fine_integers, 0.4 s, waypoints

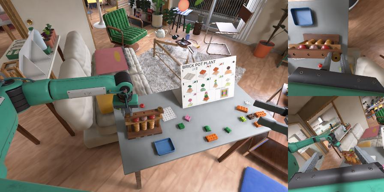R 414 -296 1222, 43 90 -7, 83 -42 -36, 110. L 542 144 963, 0 0 -100, -17 99 0, 26. Base. Head 7 47. Camera 134 9 1550, 67 8 -73, 12 -99 0
41444,-29568,122153,-16686,-6716,-12299,11000,54186,14410,96287,-2633,31297,56,2610,0,0,0,1215,8219

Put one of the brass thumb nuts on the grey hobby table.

41440,-29576,122150,-16682,-6725,-12309,11000,54185,14453,96306,-15562,27306,68,0,8,-4,2,1190,8227
